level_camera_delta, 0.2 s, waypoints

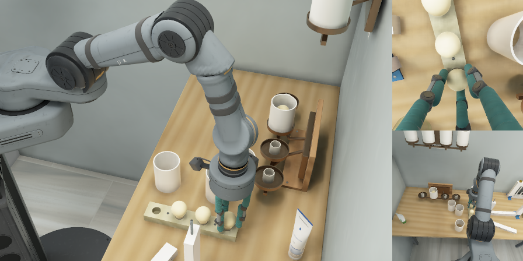R 73 960 674, -1 100 1, -24 -1 97, 37. Camera 1010, 0 70 72, 100 0 0

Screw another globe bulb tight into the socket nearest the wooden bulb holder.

R503460502500483500497
